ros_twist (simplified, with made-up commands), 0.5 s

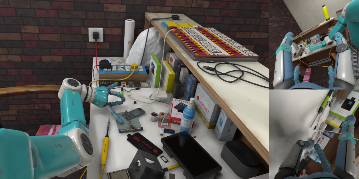R 597 -526 38, 22 -90 -38, -27 -43 86, 3, tips 0 -8 123, 93 0 112, 0 9 123, -104 0 100. L 337 62 327, 8 -99 -7, -95 -10 31, 126, tips 0 73 123, 73 0 123, 0 -73 123, -73 0 123. Camera -131 -443 528, 85 -16 -51, -14 -99 7

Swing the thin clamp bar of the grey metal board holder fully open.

right_twist: {linear: {x: 0.003, y: 0.003, z: 0.060}, angular: {x: 0.00, y: 0.00, z: 0.00}}
right_gripper: {position: 0.003}
right_thumb: {thumb_x: 0.000, thumb_y: 0.000, thumb_z: 0.000}
right_index: {index_x: 0.000, index_y: 0.000, index_z: 0.000}
right_middle: {middle_x: 0.000, middle_y: 0.000, middle_z: 0.000}
right_ring: {ring_x: 0.010, ring_y: 0.000, ring_z: 0.009}
left_twist: {linear: {x: 0.001, y: 0.000, z: -0.001}, angular: {x: 0.00, y: 0.00, z: 0.00}}
left_gripper: {position: 0.126}
left_thumb: {thumb_x: 0.000, thumb_y: 0.000, thumb_z: 0.000}
left_index: {index_x: 0.000, index_y: 0.000, index_z: 0.000}
left_middle: {middle_x: 0.000, middle_y: 0.000, middle_z: 0.000}
left_ring: {ring_x: 0.000, ring_y: 0.000, ring_z: 0.000}
